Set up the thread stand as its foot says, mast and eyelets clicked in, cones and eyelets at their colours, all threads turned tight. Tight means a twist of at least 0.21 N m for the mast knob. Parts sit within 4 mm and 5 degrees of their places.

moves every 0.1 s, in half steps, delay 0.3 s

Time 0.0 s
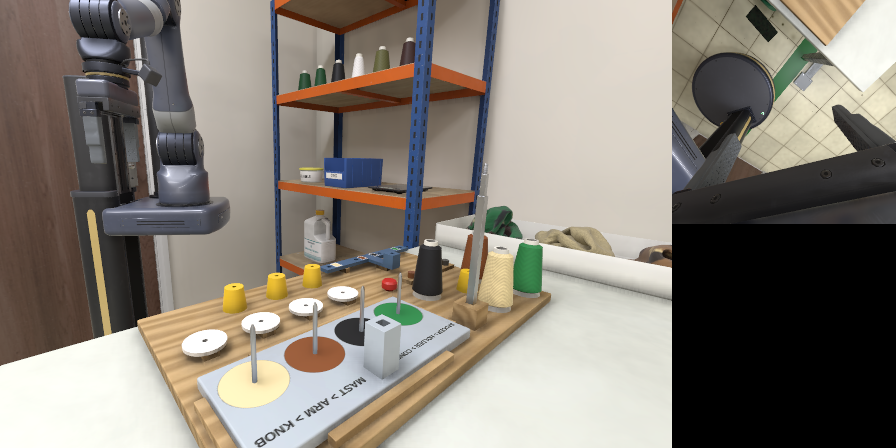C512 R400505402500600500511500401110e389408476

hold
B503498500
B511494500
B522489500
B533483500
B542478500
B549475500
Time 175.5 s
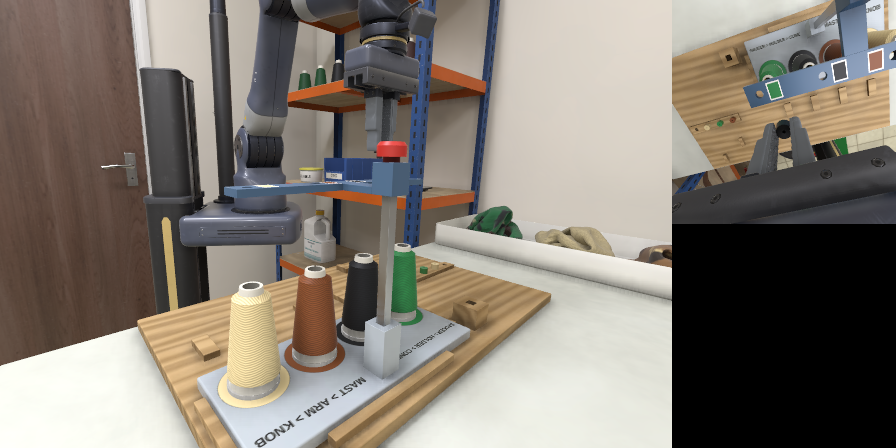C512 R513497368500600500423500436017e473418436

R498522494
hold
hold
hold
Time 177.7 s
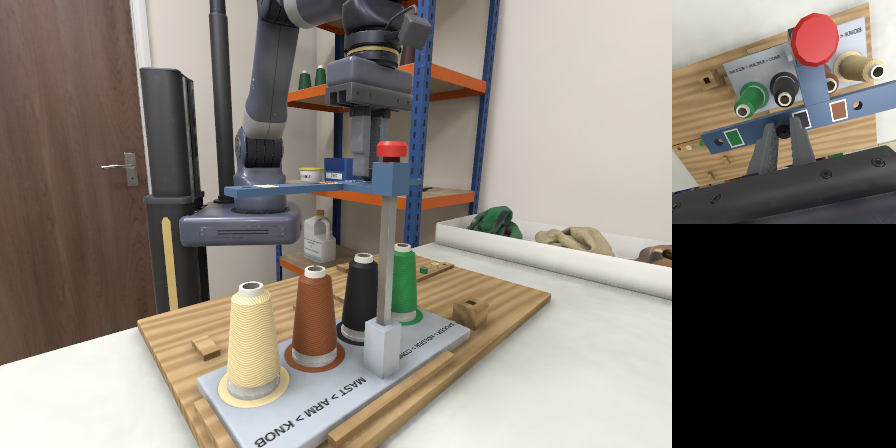C512 R510507357500600500423500436017e474423429

R500504500
R500510500
R501514502
R501520502
R501524502
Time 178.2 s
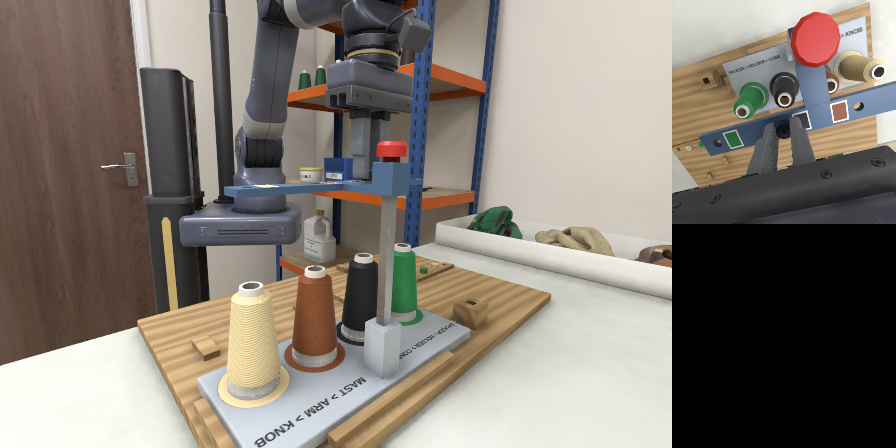C512 R510508357500600500423500436017e475424429

R501528502
hold
R501528502
hold
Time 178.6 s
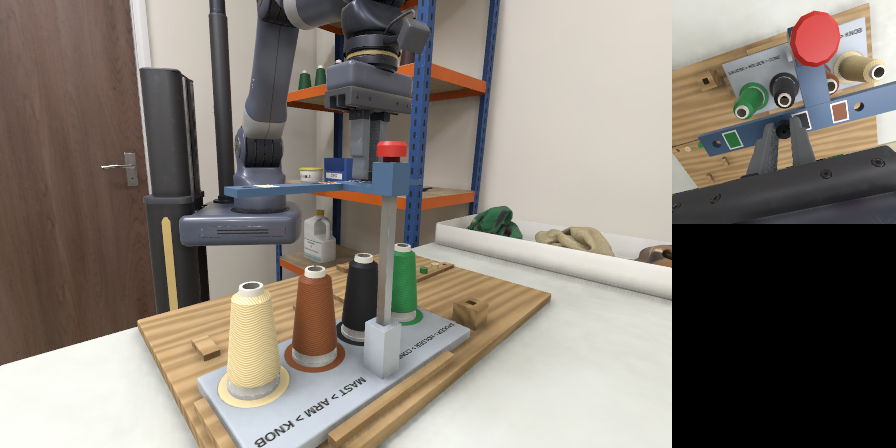C512 R510508357500600499423499436017e475423429

hold
R501518502
R501508502
R501502502
R501496502
R501494502
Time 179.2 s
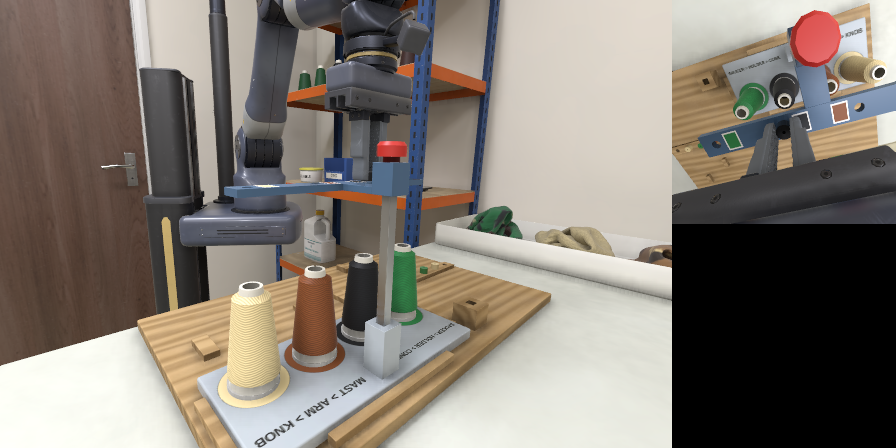C512 R510508357500600499423500436017e474424429

hold
hold
R499498503
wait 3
R499498503500500500500
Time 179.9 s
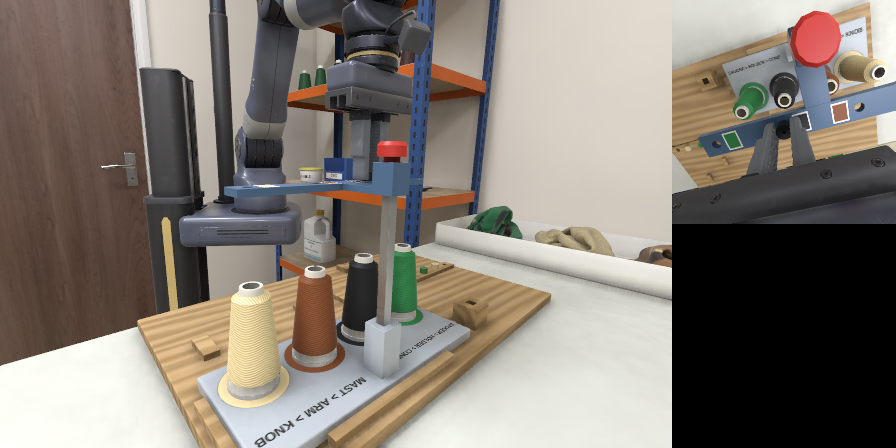C512 R510508357500600500423500436017e474424429

hold
hold
hold
R501498502500500500512
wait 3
R498496501
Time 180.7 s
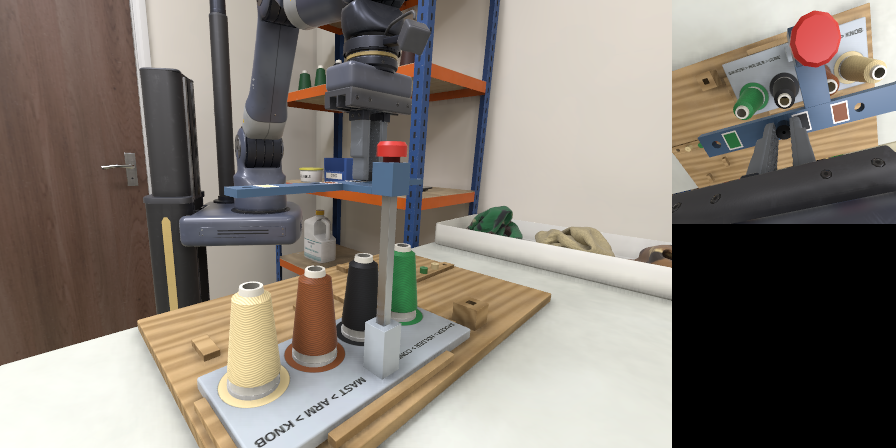C512 R510508357500600499423500436023e474423429

R499478503
R500458506501500502500
R503450518
R509456535500500500500
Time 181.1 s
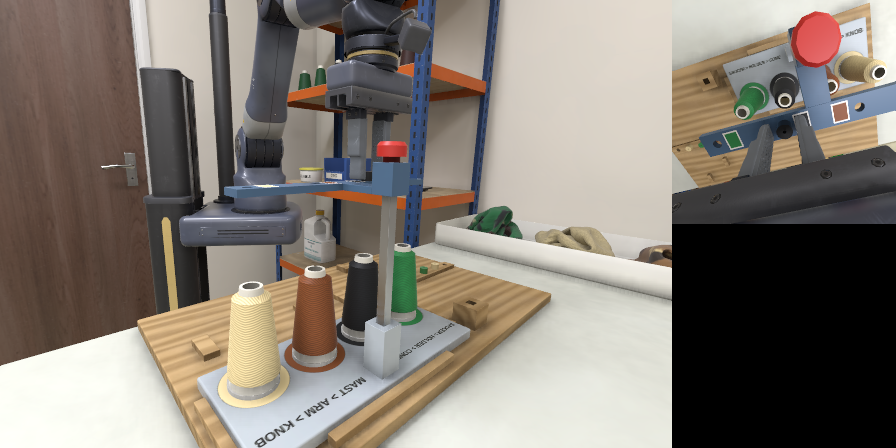C512 R510507357500600500423500436029e474423429

R519490566
R530526589
R539550603
R544562605
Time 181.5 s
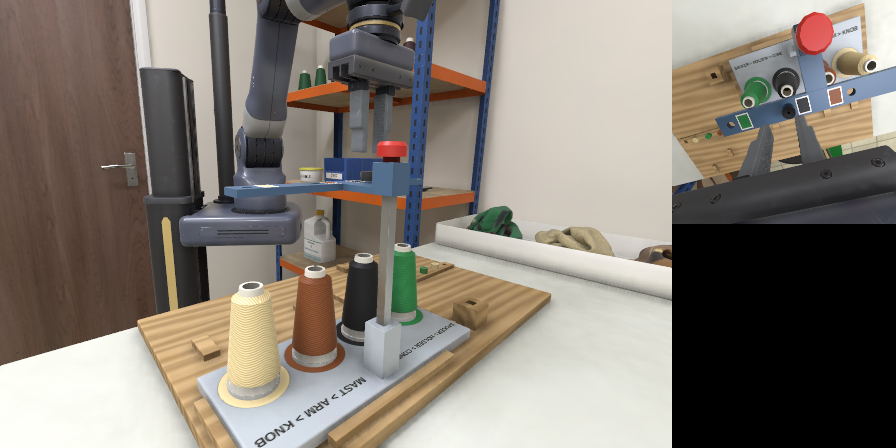C512 R512498362500600500423499436029e473419436

R547574600
R549582590
R552590581
R555596576
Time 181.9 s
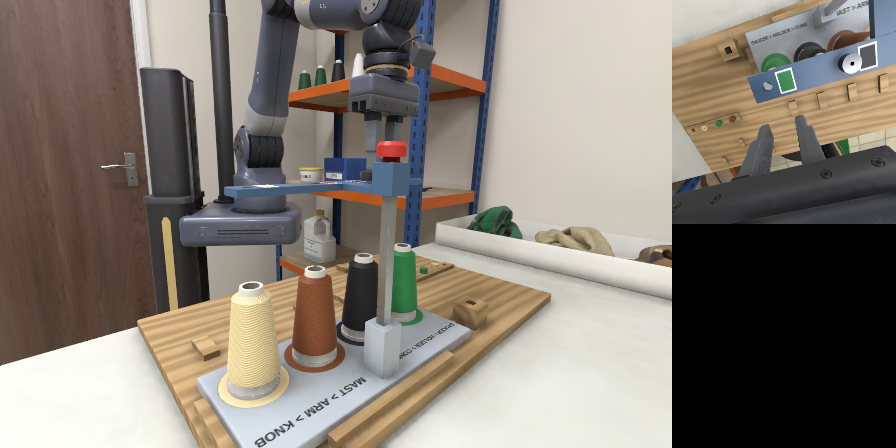C512 R520510384499600500423499436029e476415446

R554600569
R553600565
R551600562
R543590552
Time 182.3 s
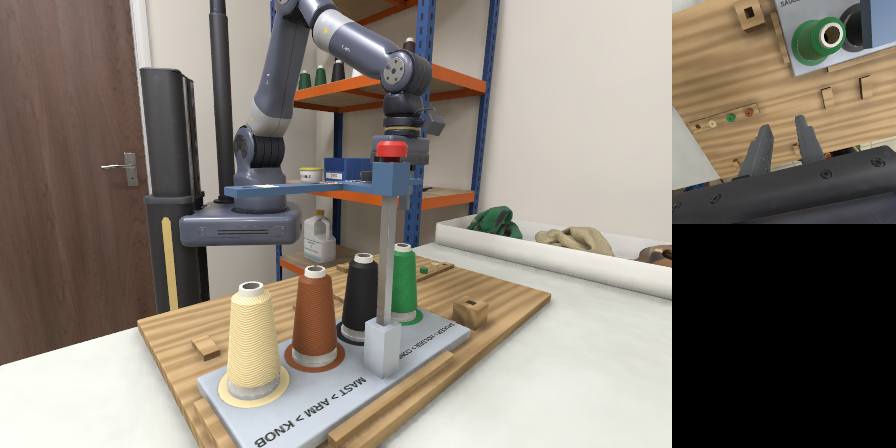C512 R532530402499600500423499436029e487419446

R528572534
R513546517
R504520505
hold
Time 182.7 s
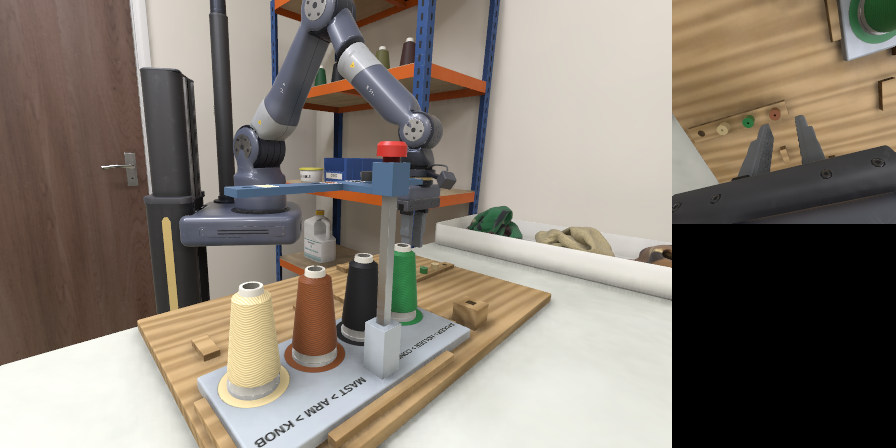C512 R542551414499600500423499436029e500428444

hold
R498498501
hold
hold
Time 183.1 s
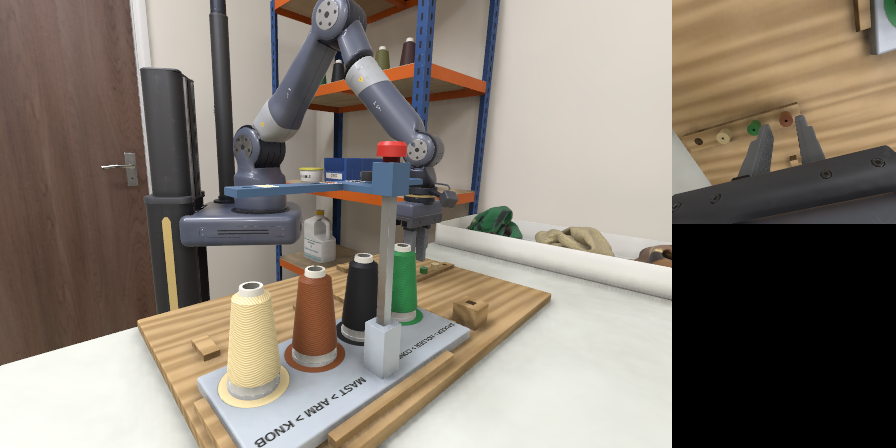C512 R543556415500600500423500436029e502430444

R497498499
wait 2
R498502501
R496516501
R495532504
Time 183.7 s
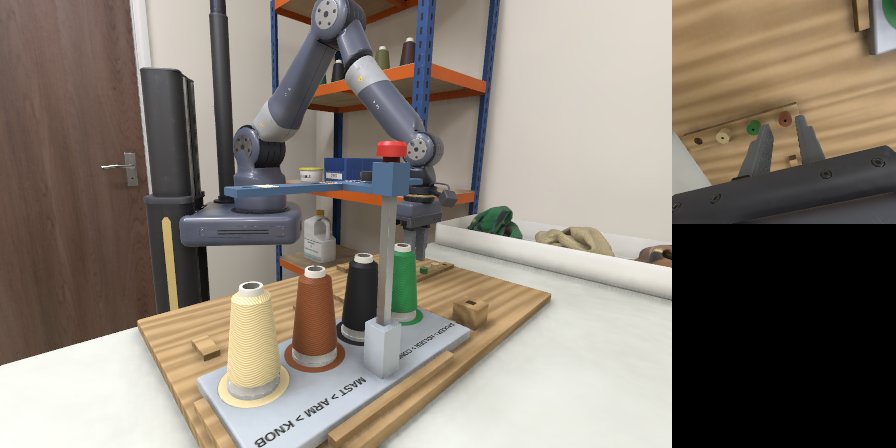C512 R543556415500600500423500436029e502430444

R495536504
R496532501
R500518500
hold
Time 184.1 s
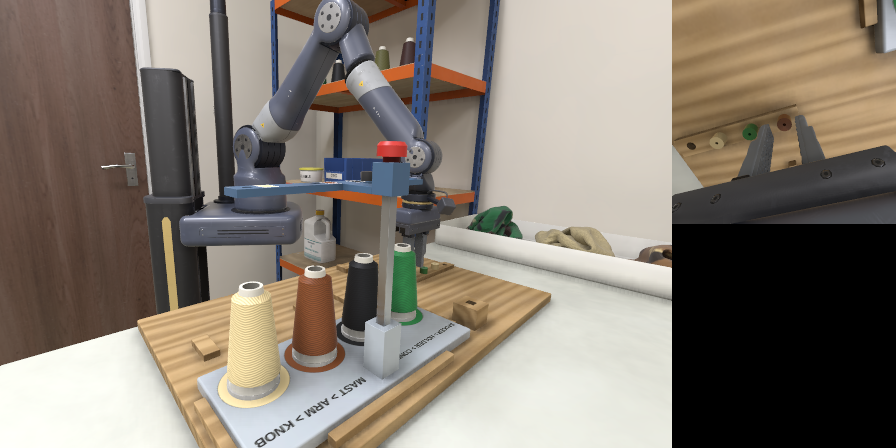C512 R543561416499600500423500436029e504433442

R498498501
R498498501499500498471
hold
hold
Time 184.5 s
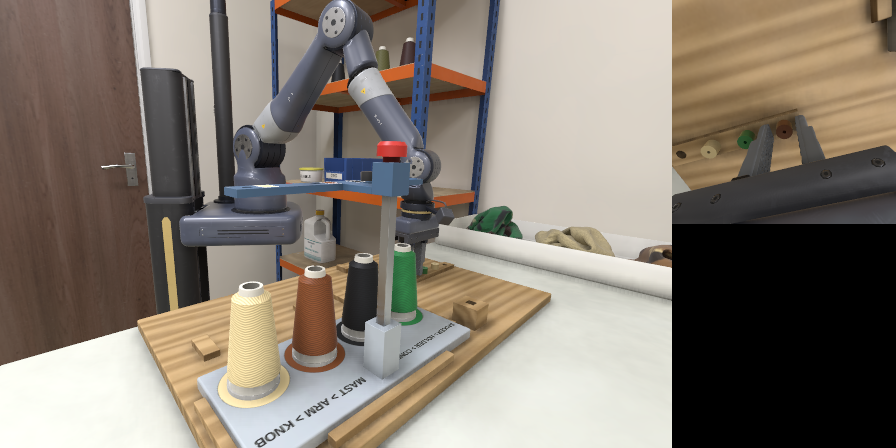C512 R543564415500600500423500436029e505434441

hold
hold
hold
R497480499
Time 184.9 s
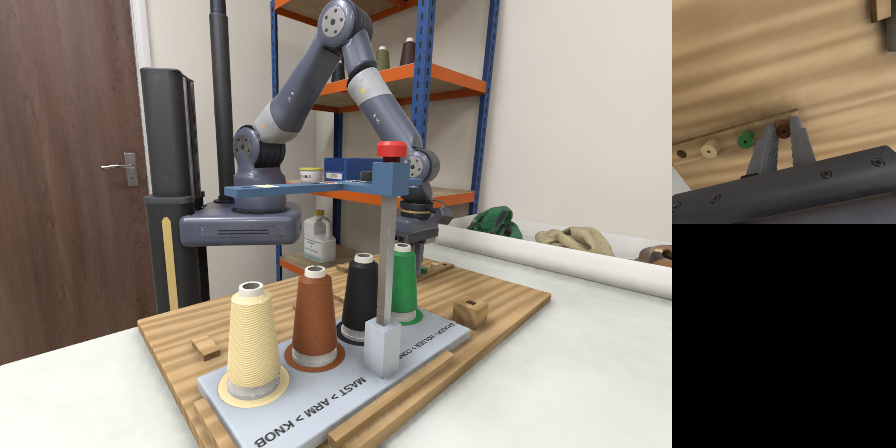C512 R543564415500600500423500436017e505434441

R497456497
R486428486
R474408471
R454404451
R438410432
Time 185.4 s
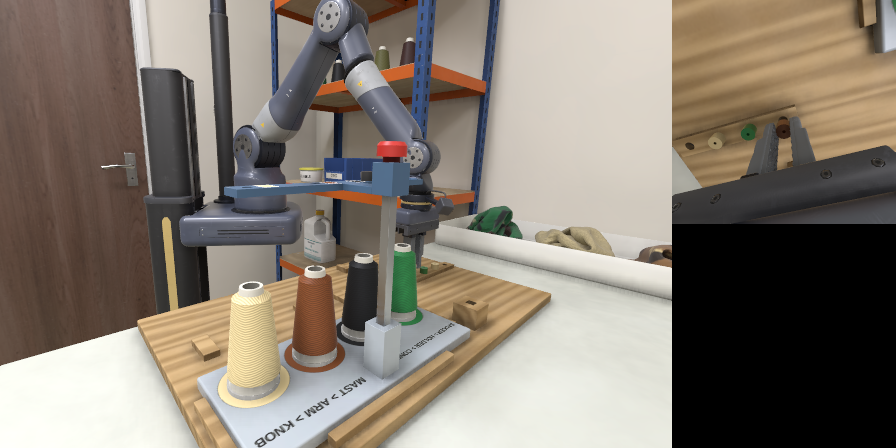C512 R542555414500600500423500436017e500429443

R430416424
R431418421501500502500
R429420420
R428422418
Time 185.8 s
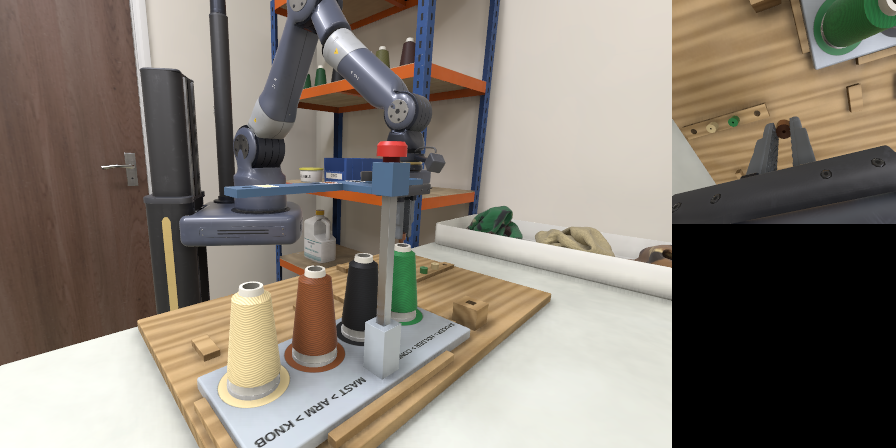C512 R530535401501600500423501436017e485419444

R427422416
R430424418
R433426414
R433428410
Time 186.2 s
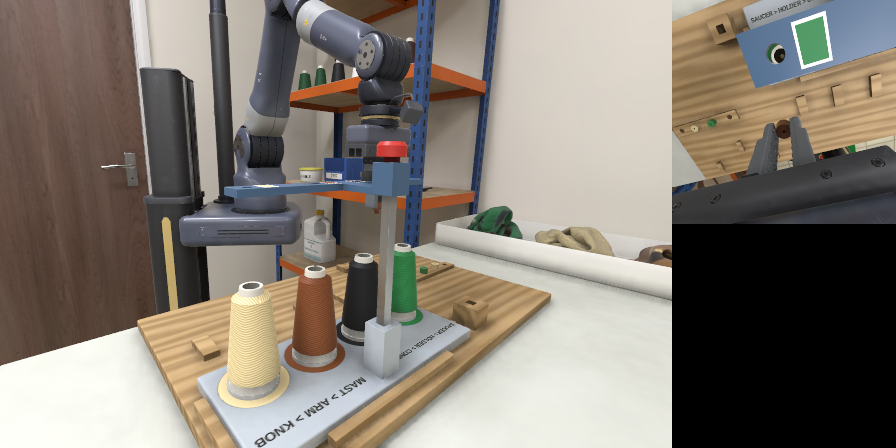C512 R514518383500600500423500436017e474416442

R439434403
R447446400
R462470401
R475496407
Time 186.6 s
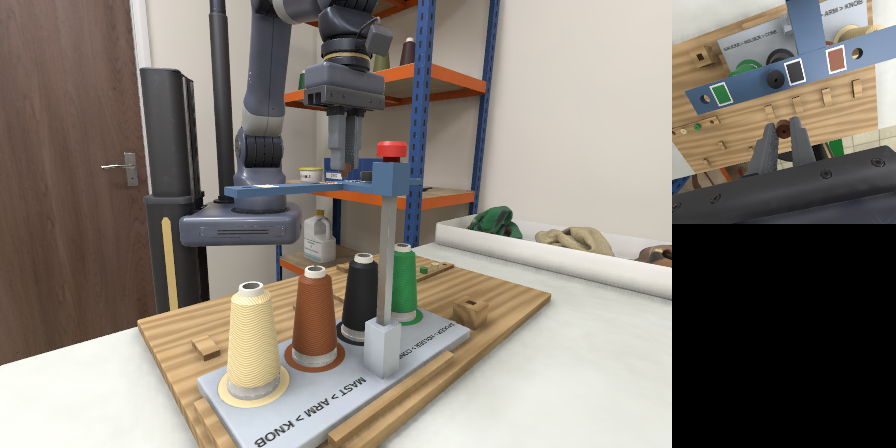C512 R500502363500600500423500436017e468417436

R489522438
R496534472
R500524494
hold
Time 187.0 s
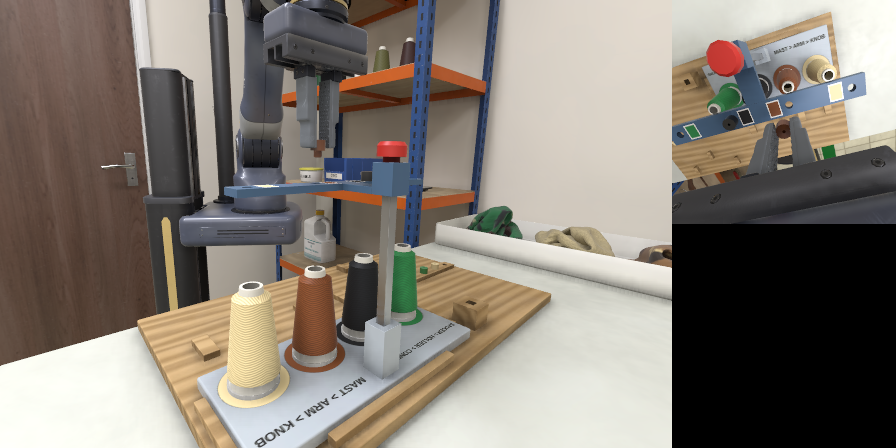C512 R493500344500600501423500436017e468426422

hold
hold
hold
hold
R503498503
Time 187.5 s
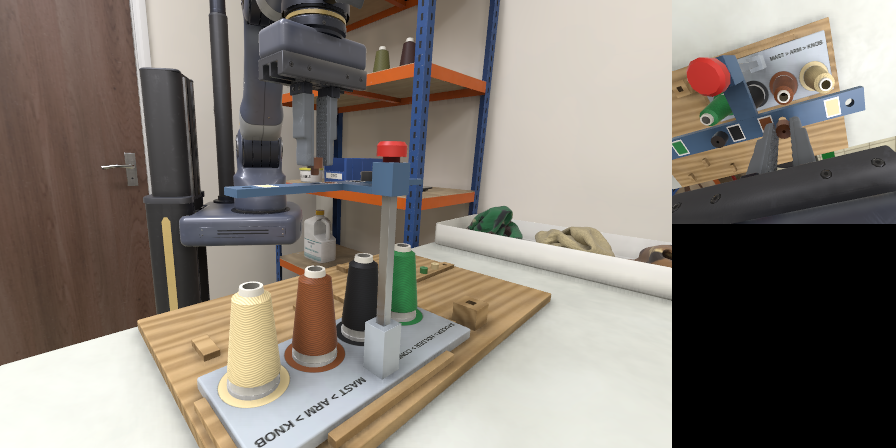C512 R493503343500600500423500436017e468427421

hold
hold
hold
R499502503
R499506503
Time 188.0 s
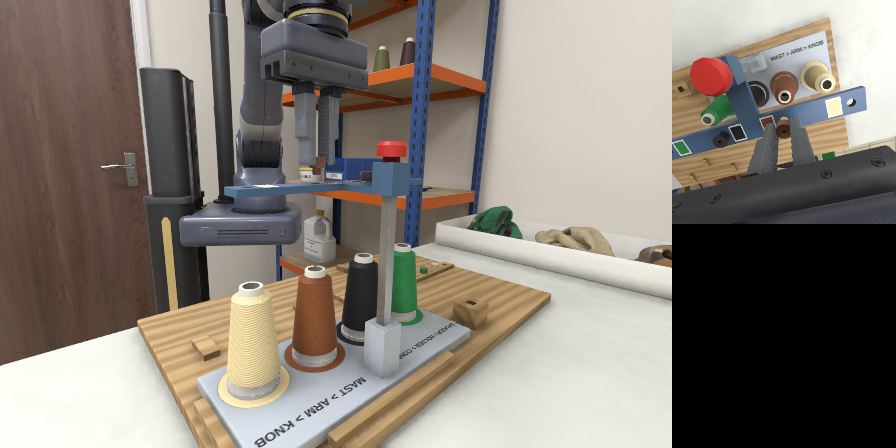C512 R494503343500600500423500436017e468427421

R499508503
R499508503498500501500
R499508503
R499506503
R499508503
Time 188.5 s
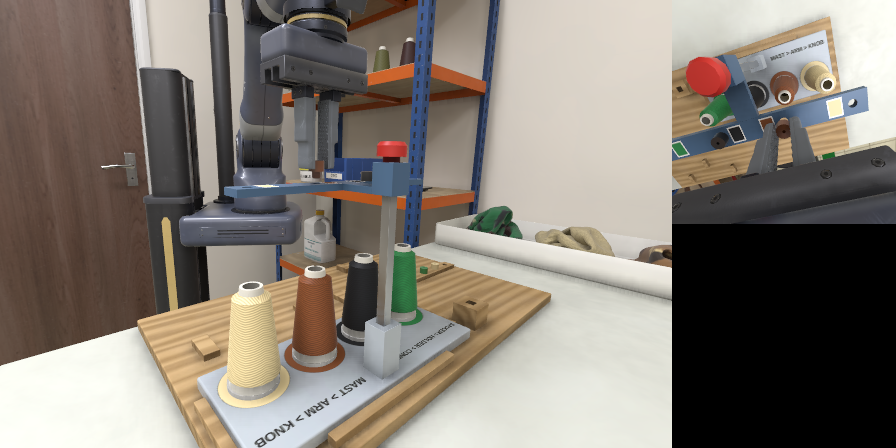C512 R494505343500600500423500436017e468427421

R501508502
R501506502
hold
R499500503
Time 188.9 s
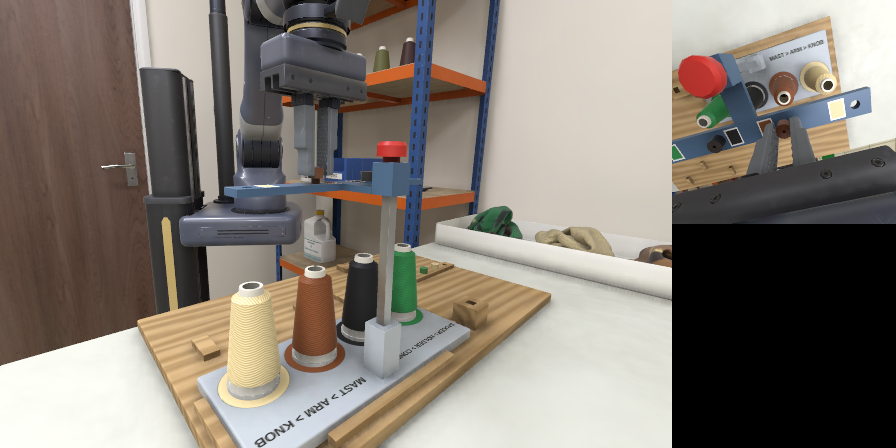C512 R494507343499600500423499436017e469427421

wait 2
R501504502
R501510502
R501514502
R501520502
